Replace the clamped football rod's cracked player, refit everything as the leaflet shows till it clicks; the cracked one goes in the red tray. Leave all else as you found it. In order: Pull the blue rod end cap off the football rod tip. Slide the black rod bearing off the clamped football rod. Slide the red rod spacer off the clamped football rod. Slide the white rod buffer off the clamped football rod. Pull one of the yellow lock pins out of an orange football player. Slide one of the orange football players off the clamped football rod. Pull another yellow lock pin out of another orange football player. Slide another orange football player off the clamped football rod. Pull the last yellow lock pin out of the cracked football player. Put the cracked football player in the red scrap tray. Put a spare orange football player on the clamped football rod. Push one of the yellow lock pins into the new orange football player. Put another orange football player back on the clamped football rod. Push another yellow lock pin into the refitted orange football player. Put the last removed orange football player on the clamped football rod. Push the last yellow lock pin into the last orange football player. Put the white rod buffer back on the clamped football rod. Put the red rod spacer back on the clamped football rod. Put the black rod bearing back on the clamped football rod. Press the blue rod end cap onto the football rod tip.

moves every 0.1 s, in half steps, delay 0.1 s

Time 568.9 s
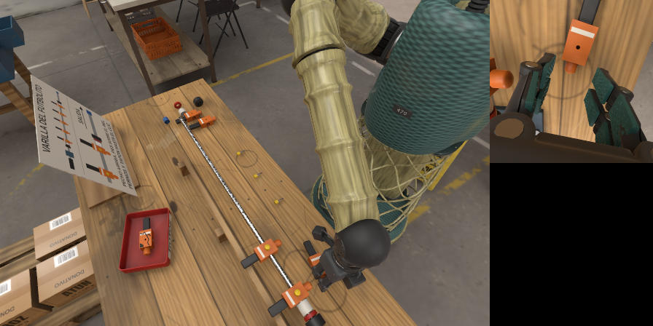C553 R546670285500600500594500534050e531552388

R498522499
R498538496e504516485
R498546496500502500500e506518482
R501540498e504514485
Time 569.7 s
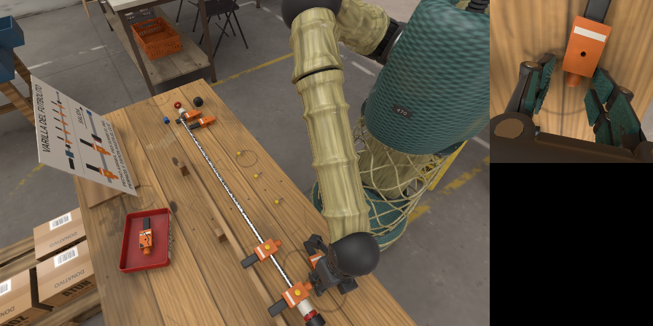C553 R545681285500600500594500533050e532557384

R502500501500500500460
R500500503500500500460
R500500500500500500460
R500500500500500500467
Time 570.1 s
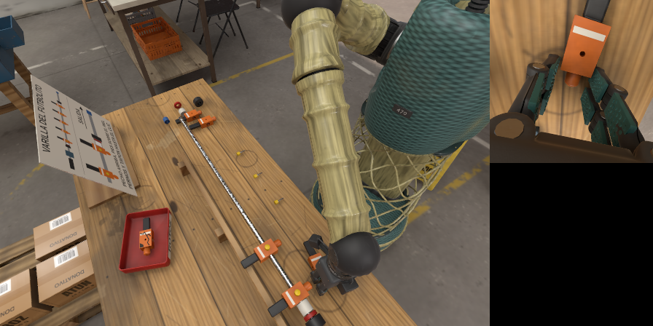C553 R545681285500600500594500533033e531557384

hold
hold
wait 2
R500484500
R500466500
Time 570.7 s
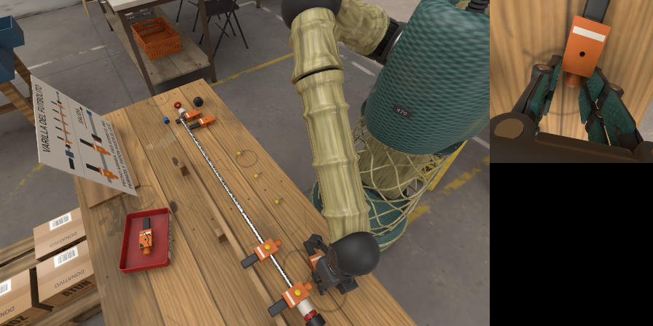C553 R545681285500600500594500533033e532556384

R500436500
R500412500
R496400505500498500500
R492404511501496498500
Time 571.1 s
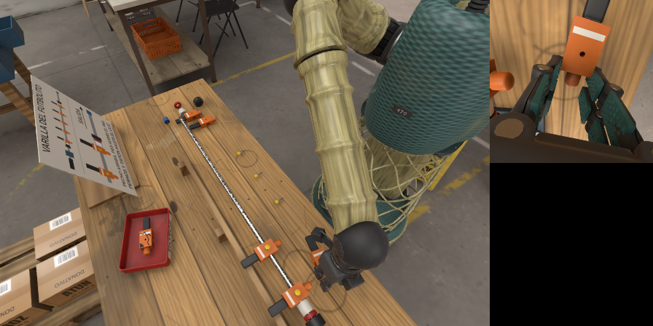C553 R545665285499600500594501533033e532548390

R479426532501490498500
R460454553500482500500
R447480575502476501500
R438494586502474501500
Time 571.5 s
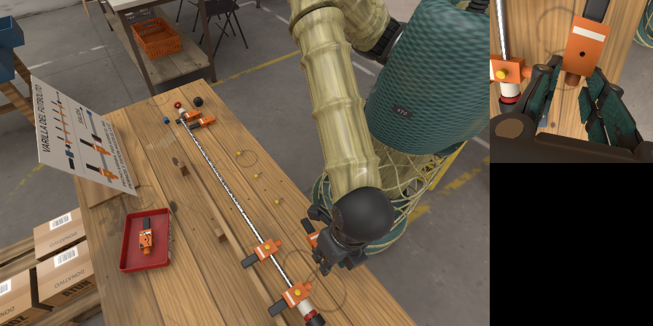C553 R539652293499600499590501543033e526542404

R436498589502472501500
R435498591502470501500
R435500591502470501500
R435500591502472501500
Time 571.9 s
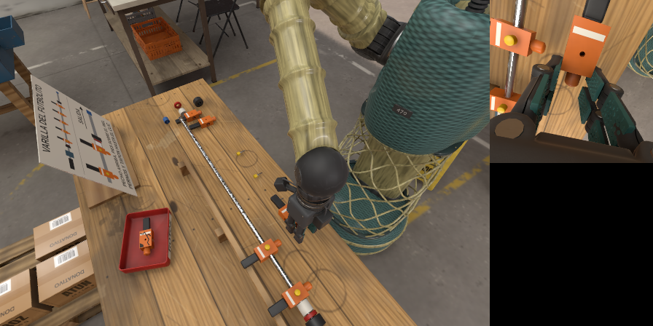C553 R527651311499600499581501559033e518540418

R435498591502472501500
R436498589502472501500
R436500589502470501500
R435500591502470501500
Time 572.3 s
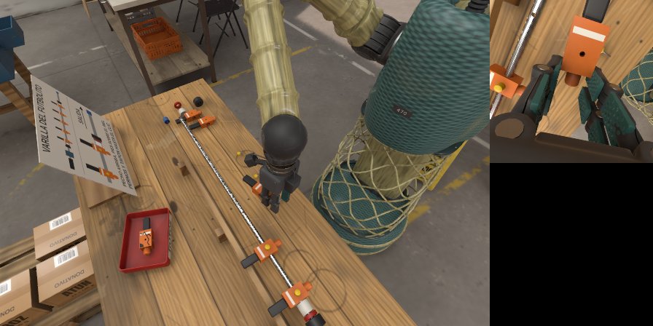C553 R511651333498600499564502577033e506543445

R435498591502472501500
R436498589502472501500
R436498589502472501500
R436500589502472501500
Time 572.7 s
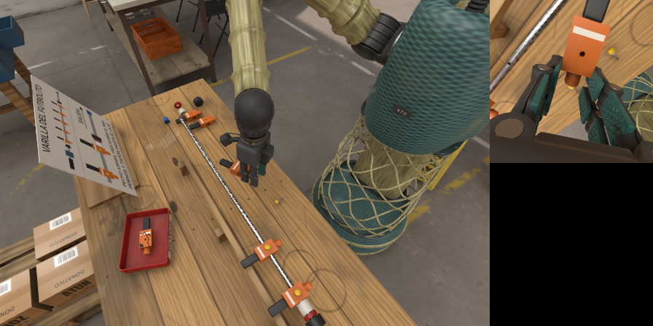C553 R497651353498600499545502589033e501547467

R436498589502472501500
R435498591502470501500
R435498591503470502500e491540598
R436498589503472502500
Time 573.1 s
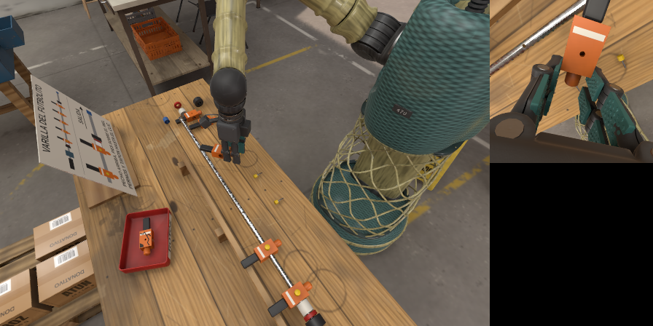C553 R482651374497600498524502597033e498555489

R436500589502472501500
R436498589500472503500
R435498591500472503500
R435498591502472501500
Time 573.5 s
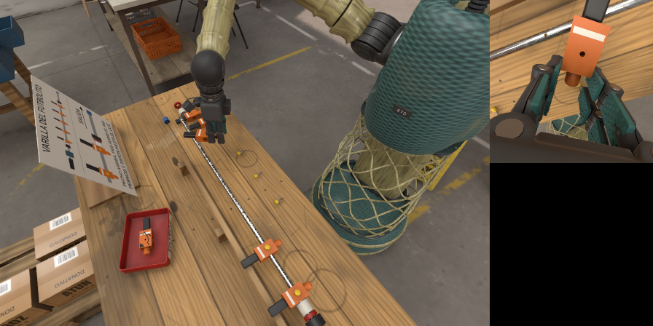C553 R468651394496600498503502600033e499565510

R434498588502470501500
R434498588503470502500
R435496591503472502500
R433496590500472503500
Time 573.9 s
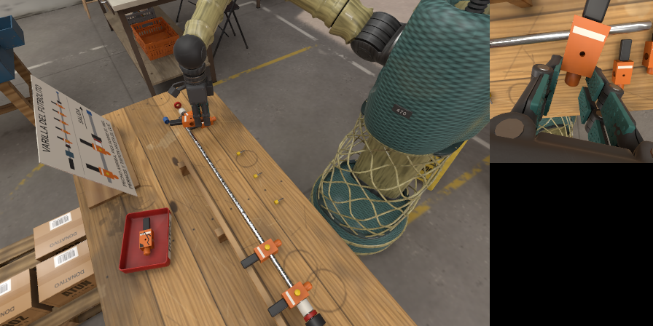C553 R454652414496600498480502598033e502575526

R433498590500472503500
R436500589503472502500
R437502585503472502500
R443510577502474501500
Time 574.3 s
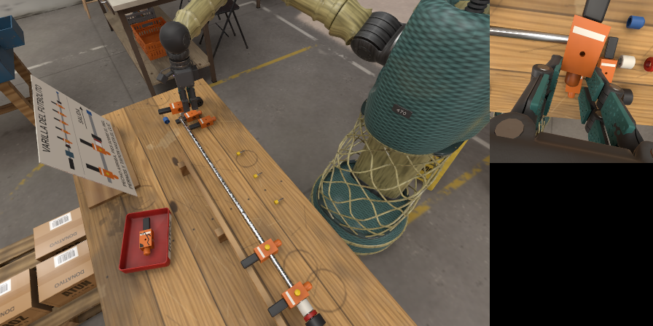C553 R440652433496600497459501591033e505586538

R458530556502482501500
R477550530500490503500
R500554497
R516544475
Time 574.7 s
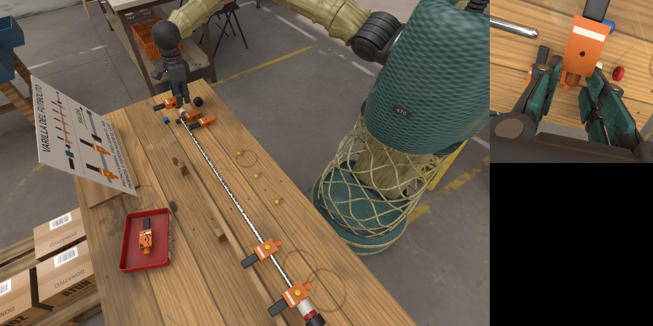C553 R432661444496600496449501586033e506592542

R522524464
R520506467
R516496479
R509496492500500500500
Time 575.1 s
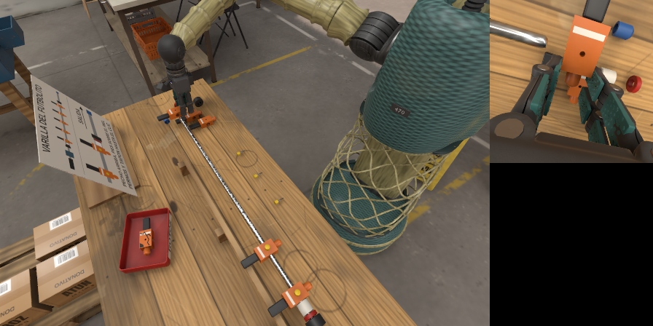C553 R436665438495600497449500586033e504589538

hold
hold
hold
hold
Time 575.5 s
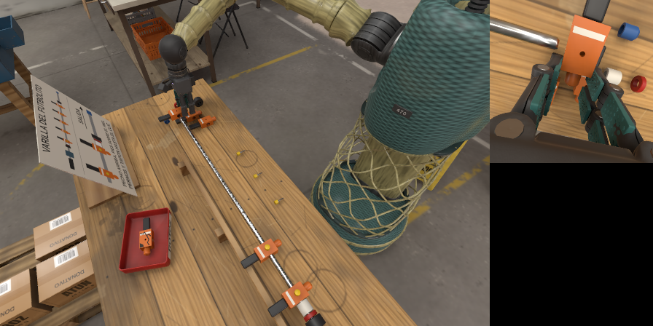C553 R437665437495600497449500586033e504590538

R498502503
R499500502
R500500500
hold
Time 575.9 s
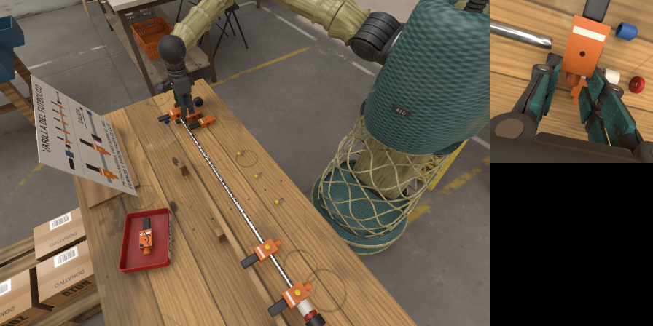C553 R436666438496600497449501586033e504590539

hold
hold
R503498500
R506500495
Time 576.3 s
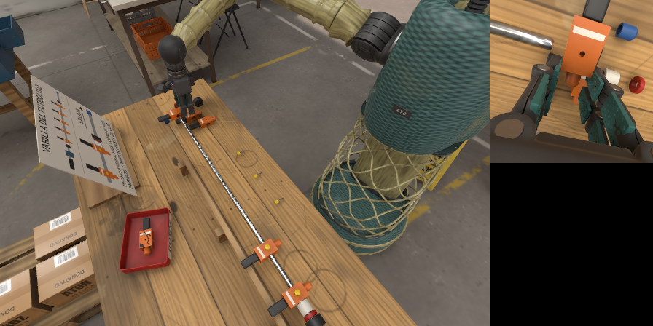C553 R436665438495600497449500586033e504590539

R512500487
R518496476
R520496470e492492484
R520496470e492492484
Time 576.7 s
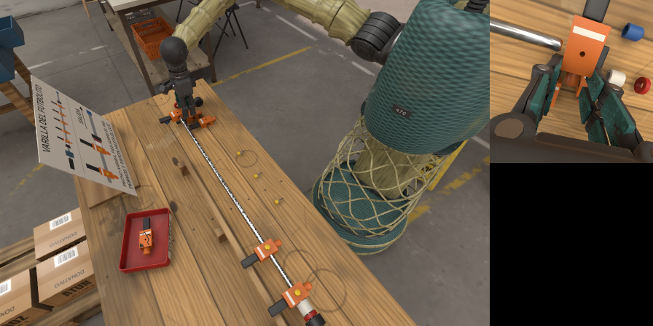C553 R438666435495600497449500586033e504589537

R518500473e494490485
R509500484e496496492
hold
hold
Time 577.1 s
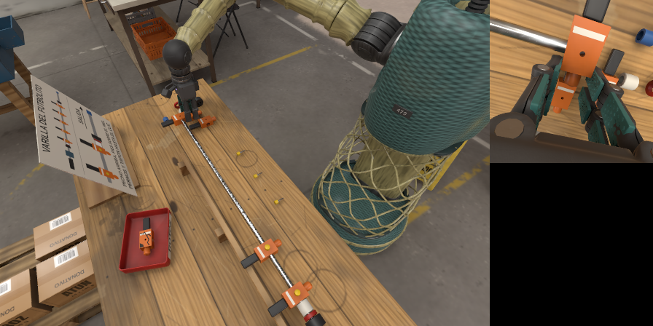C553 R441665430495600497449500586033e503587535

hold
R497500508
R492500517
R486500525
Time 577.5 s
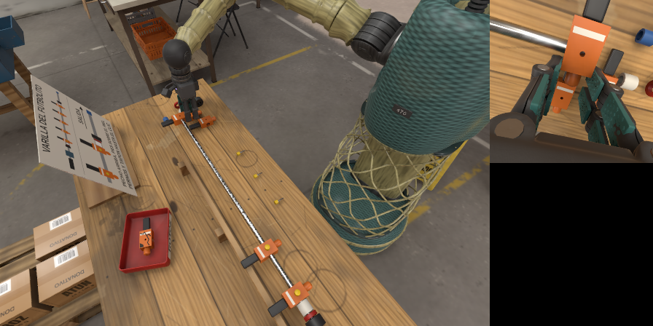C553 R440665432495600497449500586033e503588536

R484502528
R486502525
R488500519
R493496510
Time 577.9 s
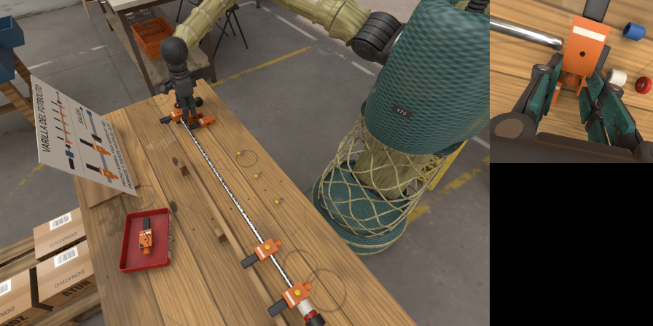C553 R437666437496600497449501586033e504591539

hold
hold
hold
hold
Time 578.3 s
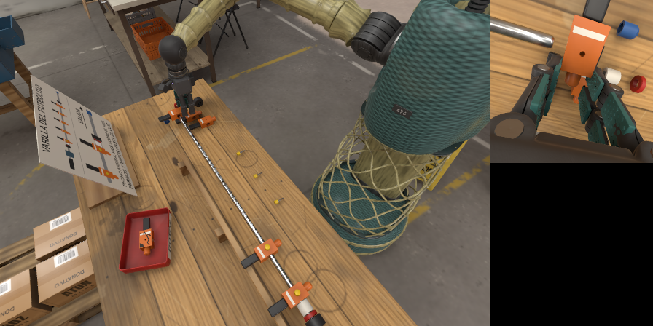C553 R436666438495600497449500586033e504591539

hold
R502496497
R504494495
R504494495
hold
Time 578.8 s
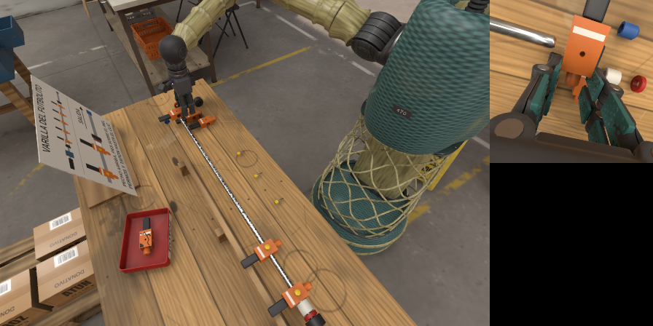C553 R437665438495600497449500586033e504591539

R503498500
hold
hold
R506498489
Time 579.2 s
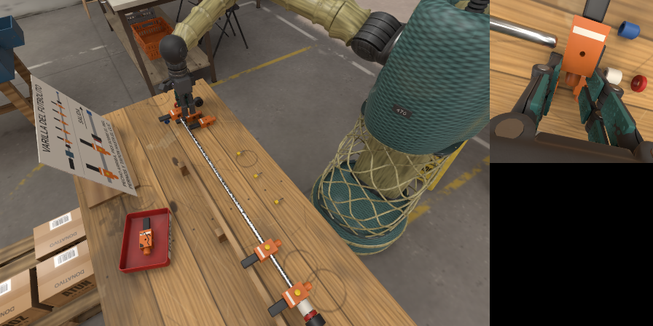C553 R437665438495600497449500586033e504591539

R512500481
R516500475
R519498472
R518498473500500500500
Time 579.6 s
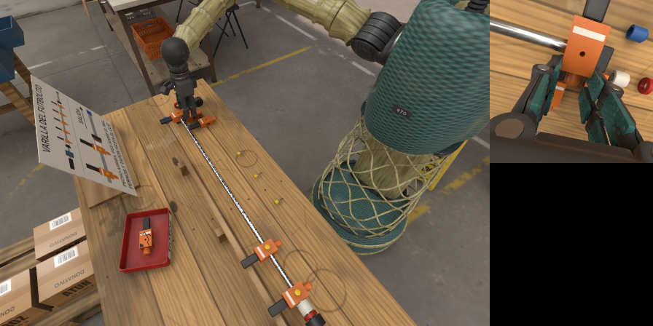C553 R440665433495600497449500586033e503588536

R514500478
R510500487
hold
hold
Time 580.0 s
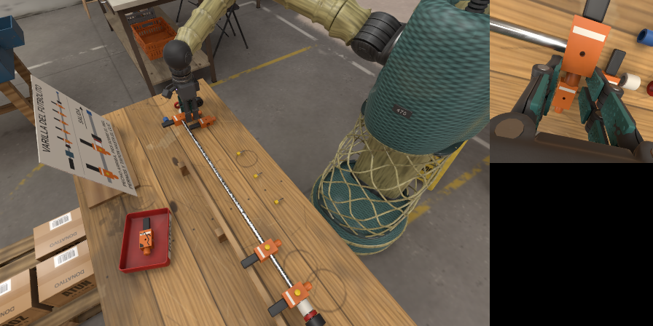C553 R441665430495600497449500586033e502586534

R508498489
R518498473
R533500450
R544500431
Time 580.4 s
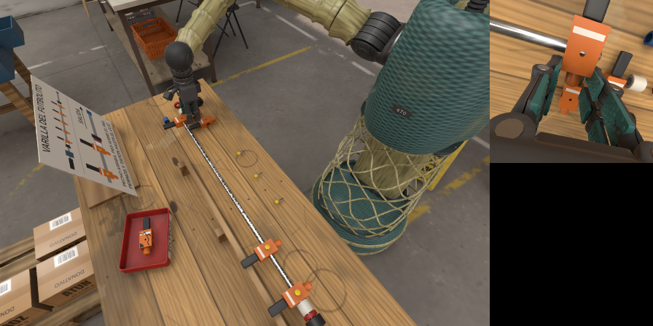C553 R445665424495600497449500586033e501583530

R550500420
R552500417
R552500417
R552500417
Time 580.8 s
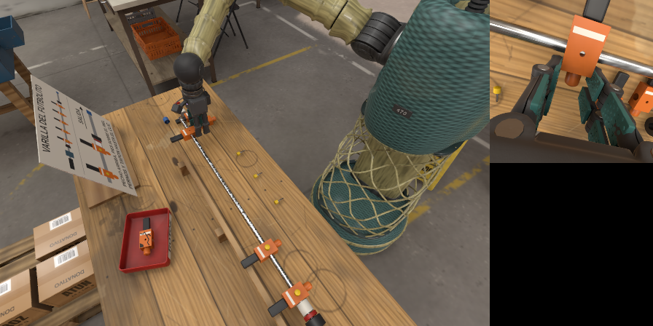C553 R454665409495600497449500586033e498577520

R553500415
R553500415e485474426
R552500417e486478425
R552500417e489476422
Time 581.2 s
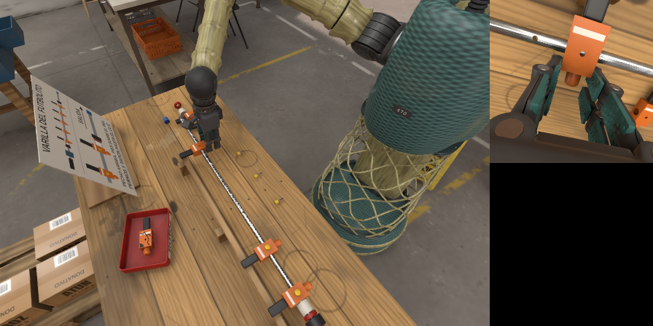C553 R465665390495600497449500586033e495569504

R552500417e492476417
R553500415e493480415
R552500417
R552502417
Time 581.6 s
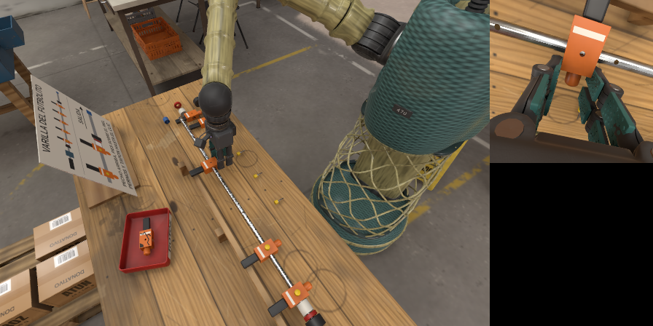C553 R477665370495600497449500586033e493563482

R552502417
R553502415
R553502415
R552502417
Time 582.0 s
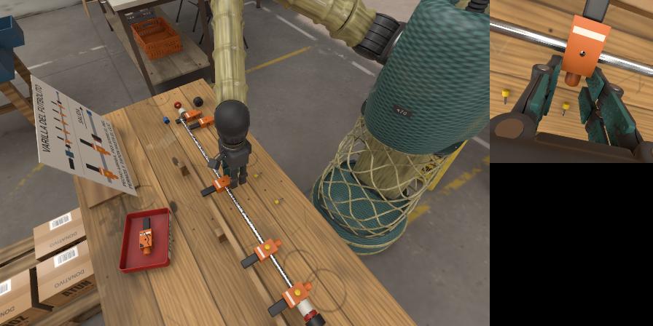C553 R488665351495600497449500586033e494559463

R550502423501500498500
R547500428501500496500
R537500440503498492500
R529498454504498491500
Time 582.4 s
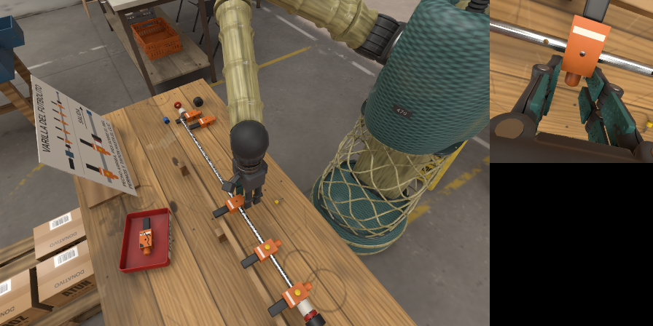C553 R498665336497600499449500586033e496558446

R521500468503500492500
R514502481
R507502490
R504502498501500498517
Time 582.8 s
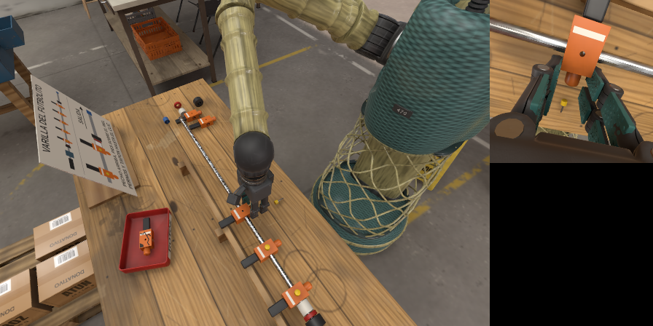C553 R500664331499600500449500586033e497559441

hold
hold
hold
hold
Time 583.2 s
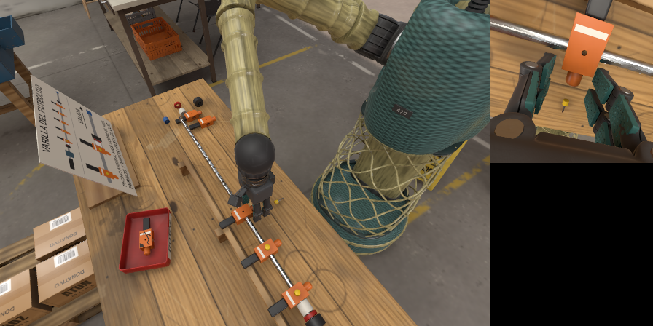C553 R501665331500600500449500586050e497559440

hold
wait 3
R499500502
hold
R500500500
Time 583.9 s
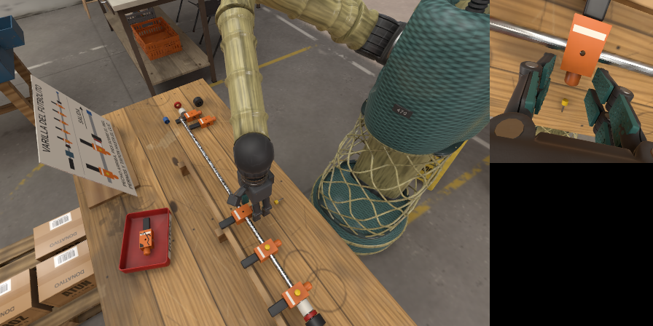C553 R501665331500600500449500586050e497559441

hold
hold
R500490500
R502476501500500500492
R510460507
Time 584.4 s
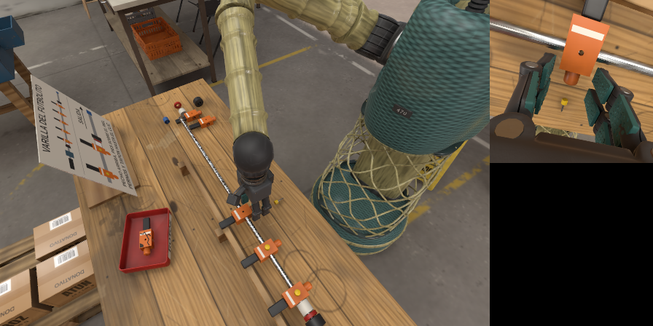C553 R500663331500600500449500586045e497558442

R519452514
R534464528
R547484540
R546512539500498500500
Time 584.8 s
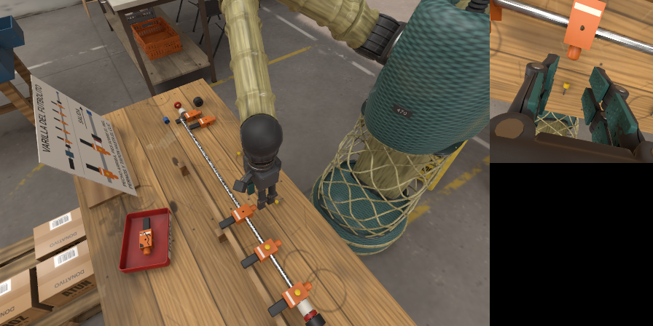C553 R507655337500600500449500586042e499553448

R536532532
R521554518
R510562507
R504552501
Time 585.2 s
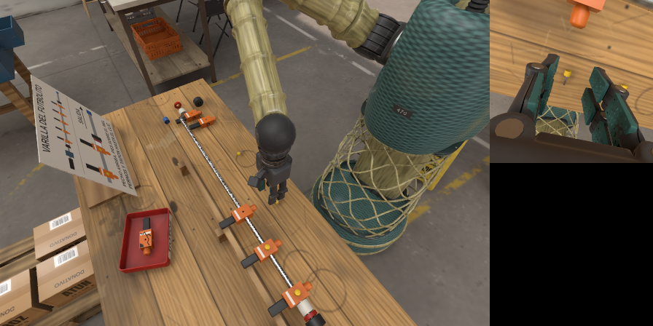C553 R513665341500600500448500586042e498555448

R503532500
R502514501
R500502500e496508502
hold
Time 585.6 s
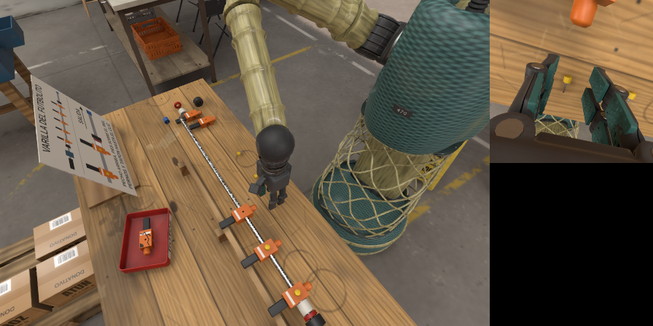C553 R513670341500600500448500586042e497557447

hold
R503512500500500500487
R503528500
R500548500
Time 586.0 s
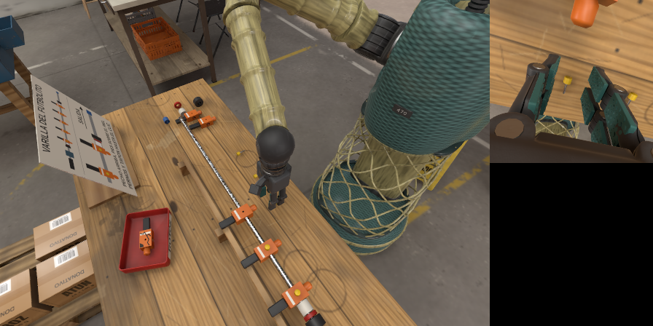C553 R513673341500600500448500586028e496559446

R500556500
R501546498
R502528501
R502514501
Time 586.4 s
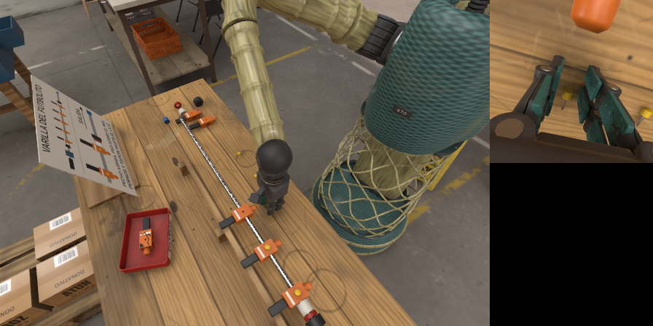C553 R513682341500600500448500586029e495563442

hold
hold
R500504500501500498490
R500504500501500498490
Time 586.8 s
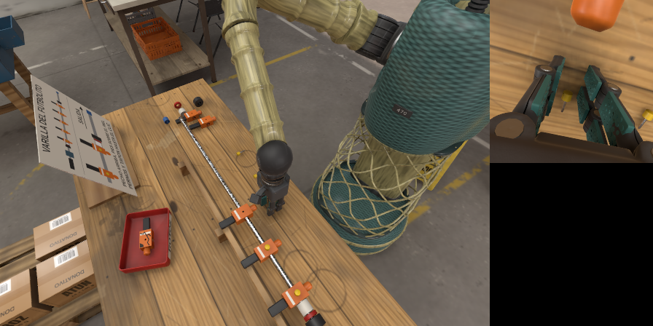C553 R513682341500600500449500586027e495563442

R502504501500500500490
R500504500500500500491
R500504500500500500491
R501502498501500498494
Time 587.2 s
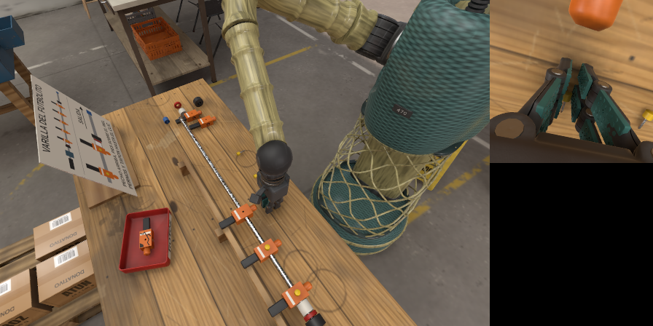C553 R513683341500600499449500586012e495563442

R501502498501500498494
R501502498500500500494
hold
hold
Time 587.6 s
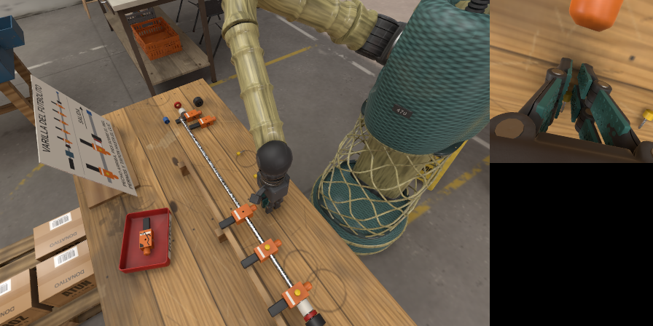C553 R513683341500600500449500586011e495563442

R500488500
R500472500
R501446498498500503500
R501432498494500508500
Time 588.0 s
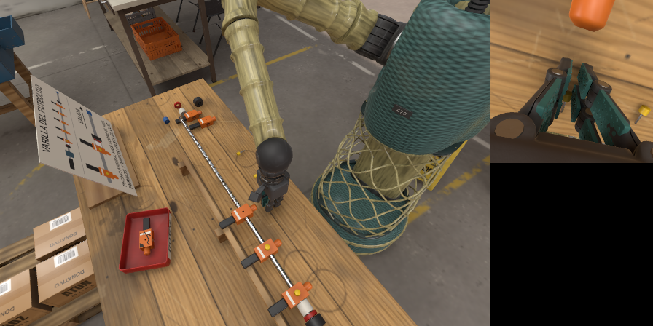C553 R513677341499600499449501586011e496560445

R500434497491498516500
R498446496486498522500
R498452493480496527500
R496450495477496530500
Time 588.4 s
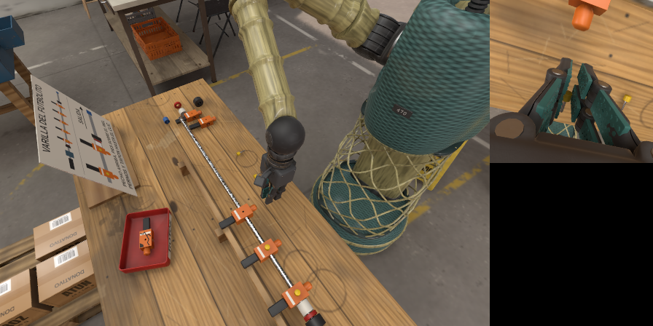C553 R512664340484598488447502585011e501549450

R496450495477498530500
R496454492477498530500e529456514
R493462490479496532500e526466509
R490470490479496532500
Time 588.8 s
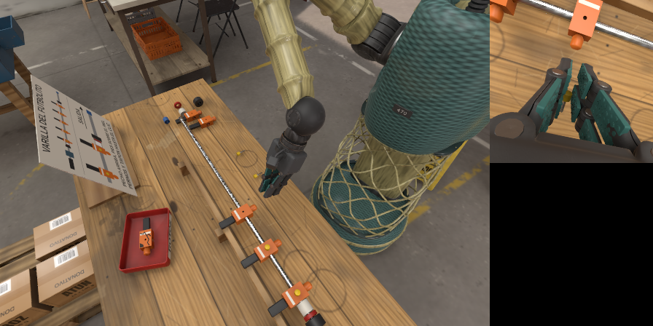C553 R511654339463588472444503583011e508539453

R486478489476496532500
R484484488476498532500
R482490487477498530500
R481496486477496530500
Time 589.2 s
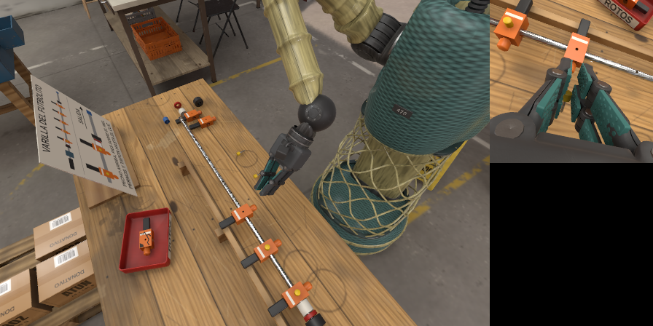C553 R508650336445571457442504581011e509537452

R479496484476496532500
R481496486476498532500
R481496486476498532500
R481496486478496533500
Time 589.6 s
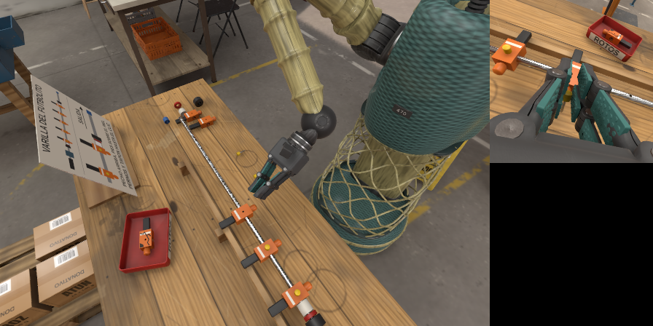C553 R503649333432548445439503579011e505544448

R481496486476496532500
R481496486476498532500
R481498486476498532500
R481498486477498530500
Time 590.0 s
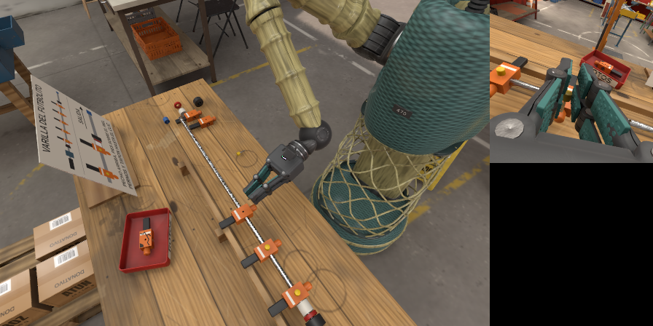C553 R499648330425521437436502577011e501552442

R481502488481498528500
R484504491484498525500
R487512490490500517500
R489520492496500509500
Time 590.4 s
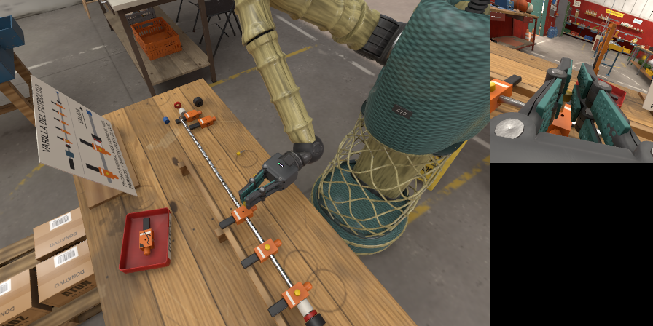C553 R496649327425501434434500575011e498560435

R494514495e499514482
R497504500499500502500e502502491
hold
hold
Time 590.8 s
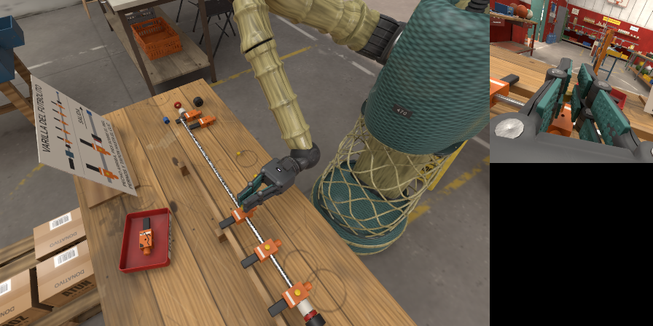C553 R495651327425498434434499575011e498561432

R498504503
R496508505
R496510505
R498510503
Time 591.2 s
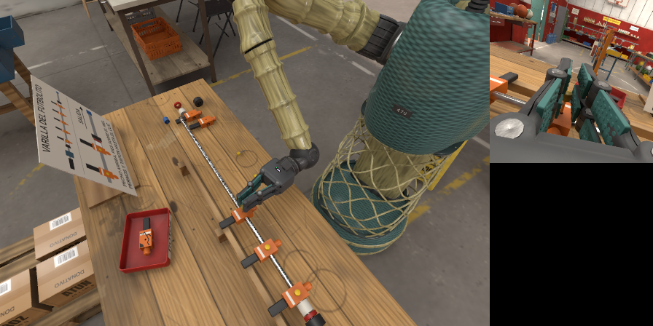C553 R495652328425499434434499575011e498562433

R500510500
R501508498
hold
hold
